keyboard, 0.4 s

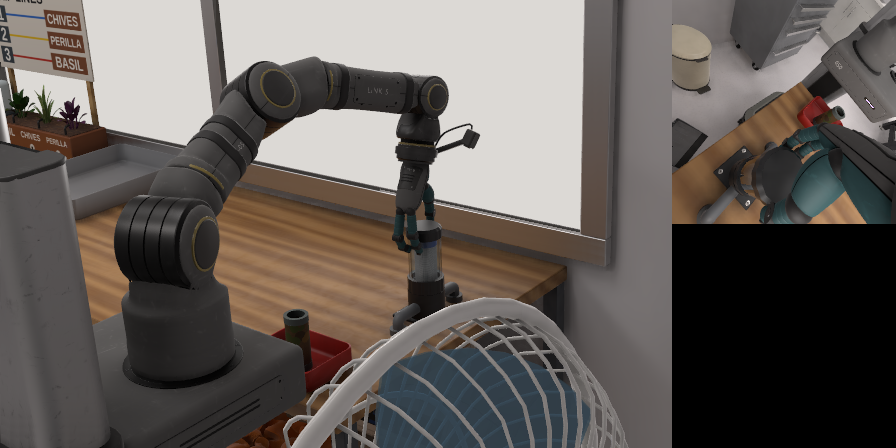R 98 605 1529, 22 94 25, -57 33 -76, 53, tips 5 7 104, 22 72 106, 2 72 105. Base. Camera 1528, -2 35 93, 100 7 0

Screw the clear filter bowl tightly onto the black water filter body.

> r24 s1 q8 j1 z18 thumb 4 -13 0 index -2 11 0 middle 1 11 0
